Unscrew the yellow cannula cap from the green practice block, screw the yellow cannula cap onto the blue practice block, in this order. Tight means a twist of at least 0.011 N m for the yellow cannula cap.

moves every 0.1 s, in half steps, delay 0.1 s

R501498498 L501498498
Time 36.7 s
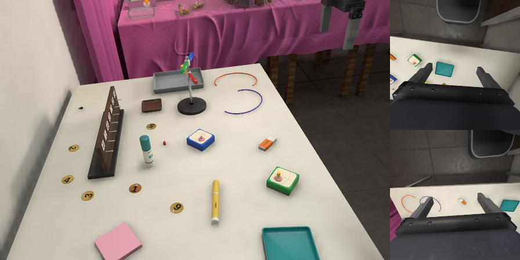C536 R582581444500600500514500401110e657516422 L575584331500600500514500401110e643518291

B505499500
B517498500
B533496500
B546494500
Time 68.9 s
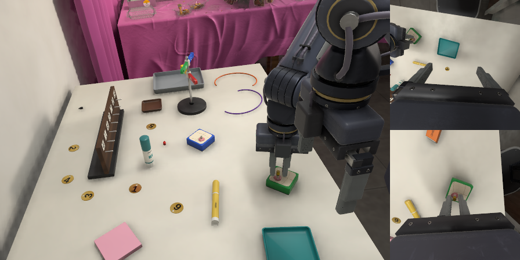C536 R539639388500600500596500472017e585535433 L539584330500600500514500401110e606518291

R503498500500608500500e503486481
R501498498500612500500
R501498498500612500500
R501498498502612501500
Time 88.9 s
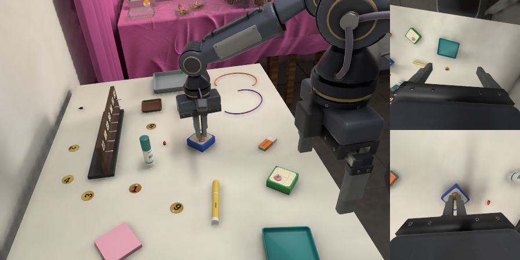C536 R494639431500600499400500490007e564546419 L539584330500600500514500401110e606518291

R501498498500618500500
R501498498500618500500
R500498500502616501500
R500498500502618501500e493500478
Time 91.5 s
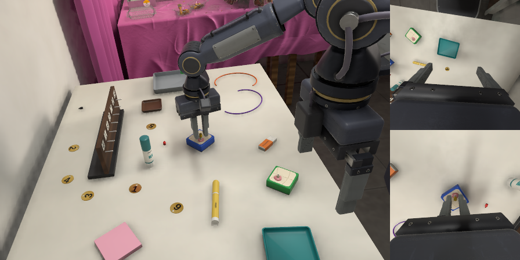C536 R494639431500600500408500460017e564547420 L539585330500600500514500401110e606518291

R501498498500384500500
R501498498500382500500
R501498498500386500500
R503498497500384500500
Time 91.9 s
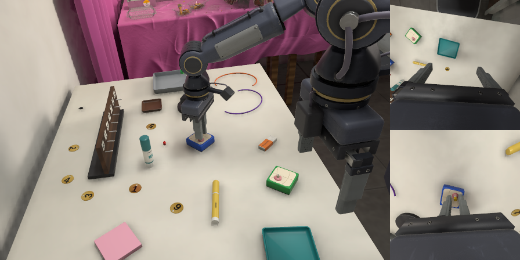C536 R494639430500600500478500402017e566549427 L539585330500600500514500401110e606518291

R503498500500382500500
R501498498500382500500
R501498498500384500500
R501498498500384500500
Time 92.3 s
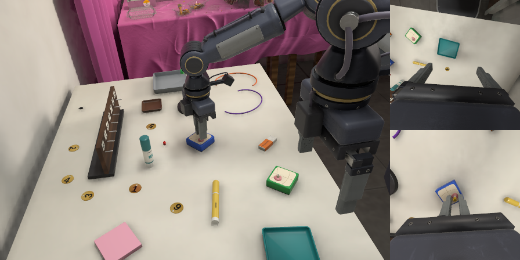C536 R494639430500600500550500413017e567550430 L539585330500600500514500401110e606518291

R501498498500386500500
R501498498500384500500
R503498497500390500500e504516522
R504498498500428500500
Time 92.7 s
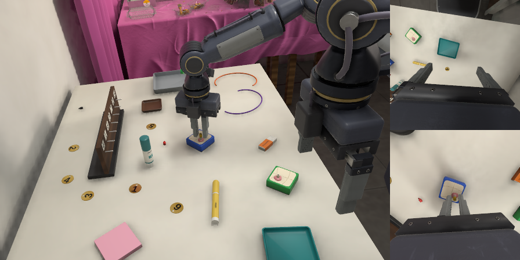C536 R494639430500600500598500478017e567553433 L539585330500600500514500401110e606518291

hold
hold
hold
hold
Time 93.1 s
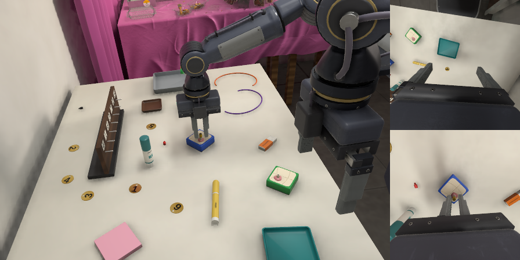C536 R494639430500600500600500509017e568554436 L539585330500600500514500401110e606518291

R498498499
R497498497499500502495
hold
hold
hold
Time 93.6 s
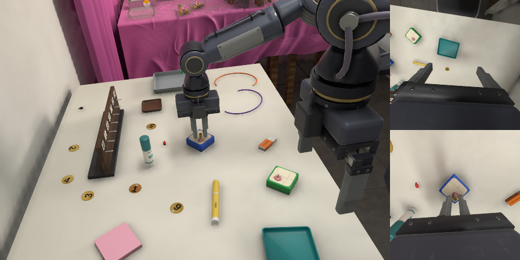C536 R493639430500600499600500509012e567554436 L539585330500600500514500401110e606518291

R501496498502500501497
hold
R501496498500500500497
hold
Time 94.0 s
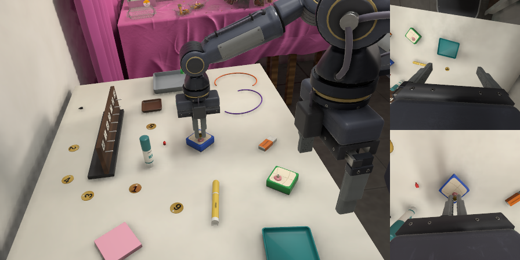C536 R493639430500600500600500509007e568554436 L539585330500600500514500401110e606518291

R501496498500508500500
R501496498500546500500
R501496498500588500500
R503496500500610500500
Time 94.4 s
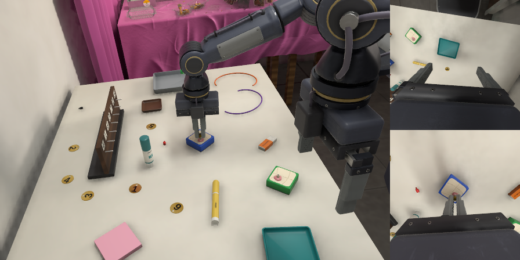C536 R493639430500600499599500488007e567554435 L539585330500600500514500401110e606518291

R503496500501616498500
R503496500501616498500
R501496498500616500500
R504496498502616501500
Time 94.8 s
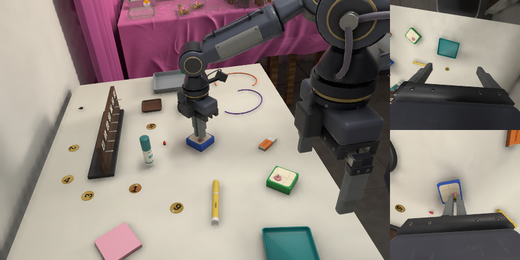C536 R493639430500600499549500413007e566550430 L539585330500600500514500401110e606518291

R504496498500616500500
R503496497500614500500e495496485
R501496498500616500500
R501496498500614500500
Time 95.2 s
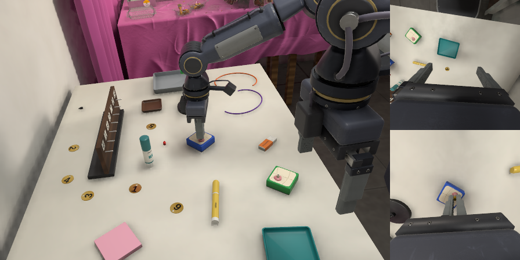C536 R494639430500600500468500405007e565549426 L539585330500600500514500401110e606518291

R503496500500618500500
R503496500500618500500
R503496500500616500500
R501496498500618500500
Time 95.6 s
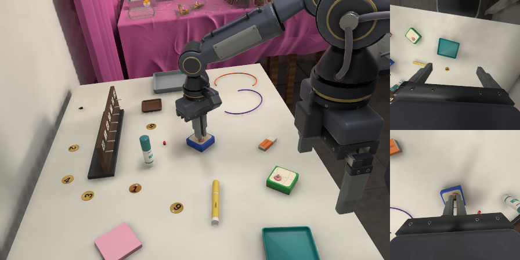C536 R494639430500600500413500451007e565547422 L539585330500600500514500401110e606518291

R501496498500614500500
R501496498500616500500
R503496500500616500500
R503496500502616501500
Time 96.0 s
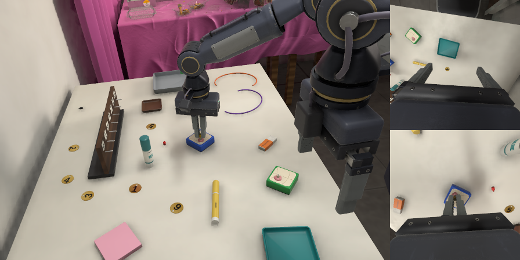C536 R493639430500600499405500532007e563546417 L539585330500600500514500401110e606518291

R504496498501616498500
R503496497500616500500e493502478
R501496498500610500510
R501496498502572501500
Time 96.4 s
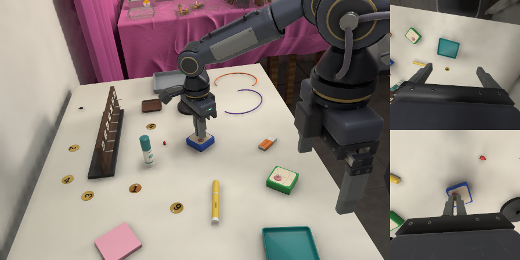C536 R494639430500600499460500591007e562546411 L539585330500600500514500401110e606518291

hold
R501496498500504500500
R503496500
hold
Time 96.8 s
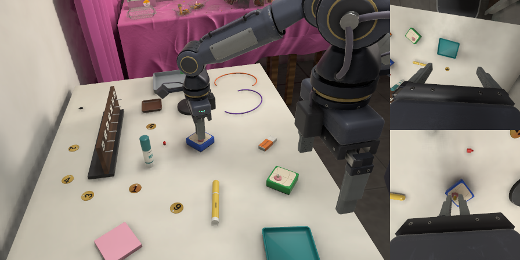C536 R493639430500600500480500598017e561546409 L539584330500600500514500401110e606518291

R503500500500492500500
R501498498500452500500
R501498498500410500500
R503498497500390500500
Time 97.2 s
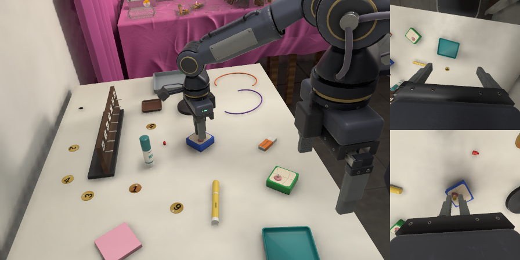C536 R493639430500600500459500591017e561546410 L539585330500600500514500401110e606519291

R503498500500386500500
R501498498500384500500
R503498500500382500500
R503498497500382500500
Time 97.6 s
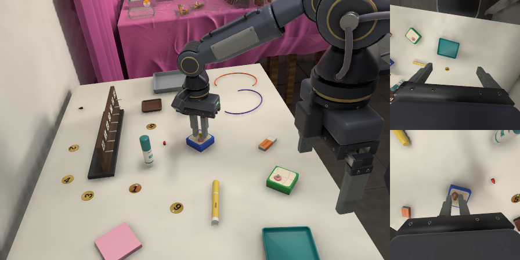C536 R493639430500600500405500531017e563546415 L539585330500600500514500401110e606519291

R503498497500384500500
R501498498500382500500e506508532
R501496498499382502500
R502496501499382502500
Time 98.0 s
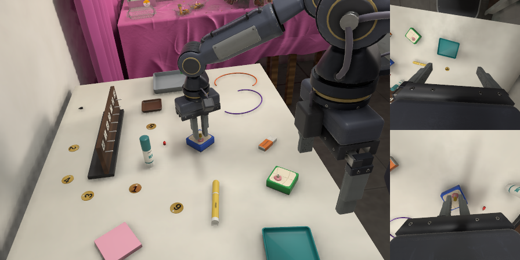C536 R494639430500600500413500451017e564547421 L539584330500600500514500401110e606518291

R501498498500384500500
R501498498500382500500
R503498497500384500500
R501498498500384500500
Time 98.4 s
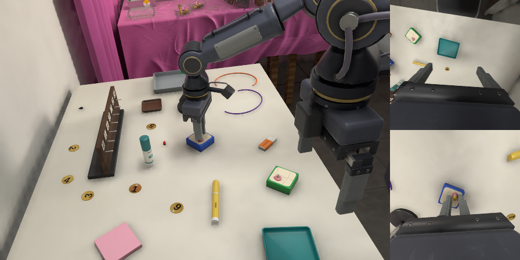C536 R493639430500600499478499402017e565549426 L539585330500600500514500401110e606518291

R501498498502382501500
R501498498502386501500
R503498497500384500500
R501498498500384500500
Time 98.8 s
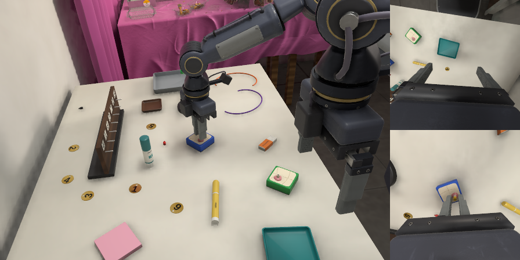C536 R493639430500600500566500425017e566551431 L539585330500600500514500401110e606518291

R501498498500384500500
R503498500500386500500e504518522
R503498497500390500500
R503498500500432500500
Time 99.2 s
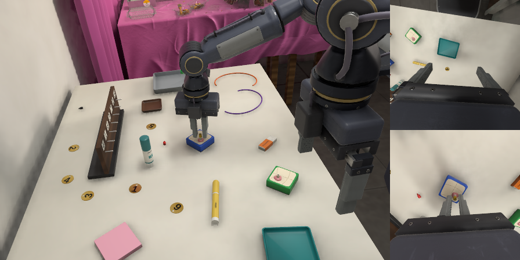C536 R493639430500600500599500489017e567553434 L539585330500600500514500401110e606518291

R501496498502472501500
hold
hold
R503498497
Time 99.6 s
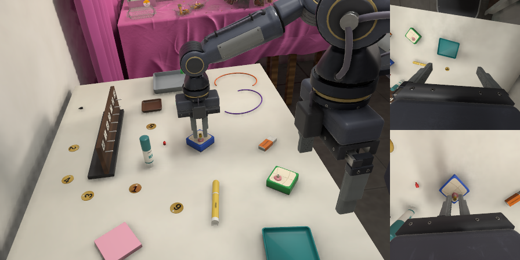C536 R493639430500600500599500510017e567554435 L539584330500600500514500401110e606518291

R501500496500500500495
hold
hold
R501496498500502500496
hold
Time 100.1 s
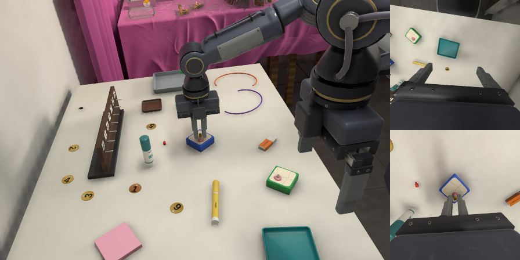C536 R493639430500600500599500510012e567554435 L539585330500600500514500401110e606518291

R501496498500500500497
hold
hold
R501496498499508502500
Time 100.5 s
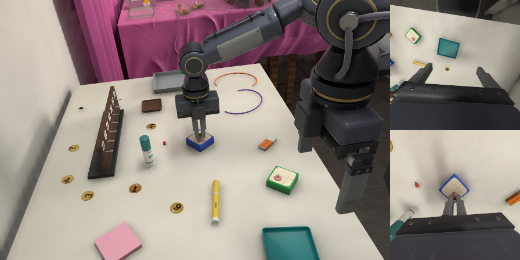C536 R493639430500600500600500510007e567554435 L539585330500600500514500401110e606518291

R501498498500546500500
R503498500500590500500
R503498500500610500500
R504498498500616500500
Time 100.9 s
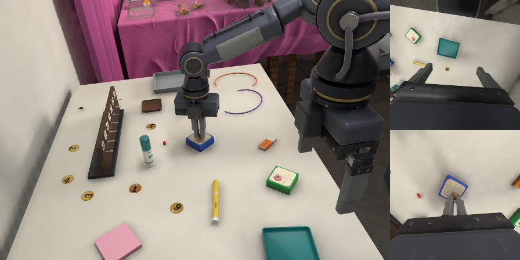C536 R493639430500600499591500458007e567552433 L539585330500600500514500401110e606518291

R504498498500616500500
R504496498501618498500
R503496500501616498500e495494482
R503496500500616500500
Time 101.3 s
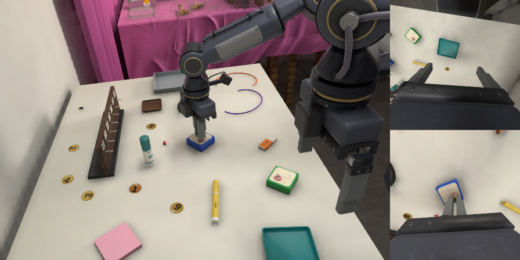C536 R493639430500600500540500408007e566550429 L539585330500600500514500401110e606518291

R503496500500616500500
R501496498500618500500
R501496498500618500500
R501496498500618500500
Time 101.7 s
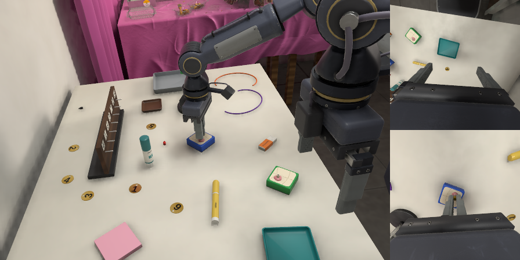C536 R493640430500600500449500414007e565548424 L539585330500600500514500401110e606518291

R501496498500616500500
R501496498502614501500
R503496500502618501500
R504496498500616500500e495498482
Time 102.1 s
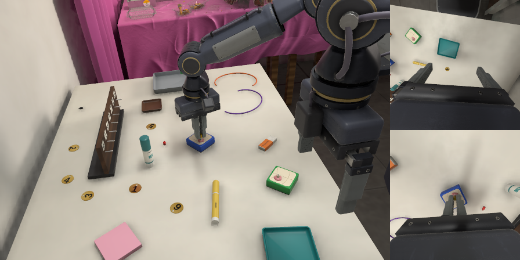C536 R493640430500600500405500469007e564547420 L539585330500600500514500401110e606518291

R503496500500618500500
R501496498500616500500
R501496498500618500500
R501496498500616500500
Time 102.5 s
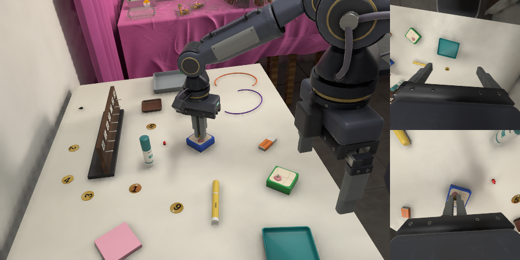C536 R494640430500600499420500560007e562546414 L539585330500600500514500401110e606519291

R503496500500616500500
R503496500502608501510
R503496500502570501500
R503496500500528500500
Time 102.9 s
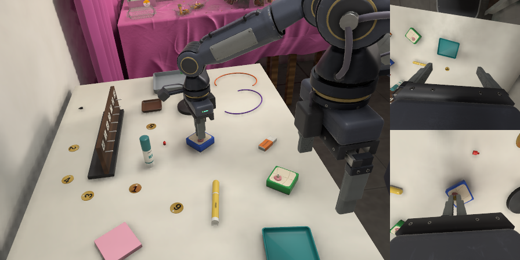C536 R494640430499600500475500597007e561546410 L539585330500600500514500401110e606518291

hold
hold
hold
R501498498500492500500
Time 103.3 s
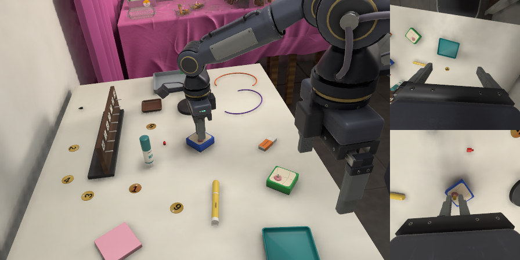C536 R494639430500600499480501598017e561546409 L539585330500600500514500401110e606518291

R501498498500454500500
R501498498502412501500
R503498497502388501500
R503498497500384500500
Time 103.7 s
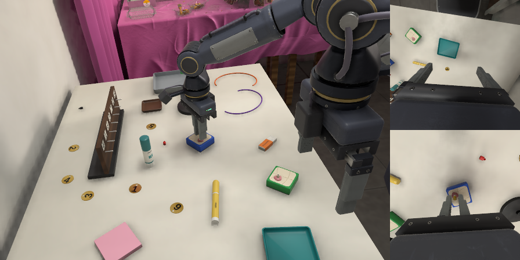C536 R494639430499600500442500581017e562546411 L539585330500600500514500401110e606519291

R501498498500382500500e506506532
R500498500500382500500
R501498498500384500500
R503498497500386500500
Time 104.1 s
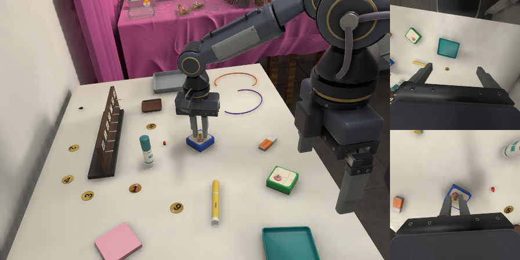C536 R493639430500600500400500500017e563547418 L539585330500600500514500401110e606518291

R504498498500384500500
R503498500500384500500
R501496498500386500500
R501496498500386500500
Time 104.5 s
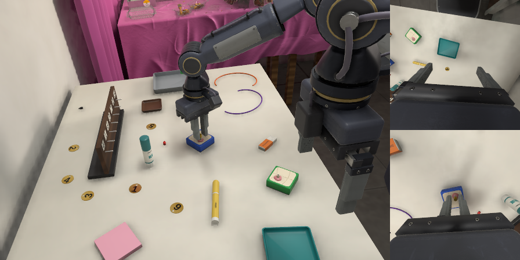C536 R494639430500600500432500426017e565548423 L539585330500600500514500401110e606518291

R501498498500382500500
R501498498500382500500
R501498498500382500500e505514525
R501498498502384501500
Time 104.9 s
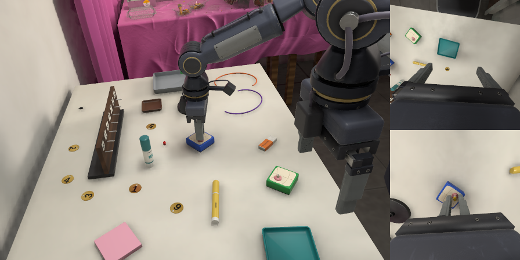C536 R493639430500600500509500400017e566550428 L539585330500600500514500401110e606518291

R501498498502382501500
R503498497500384500500
R503498497500382500500
R501498498500384500500
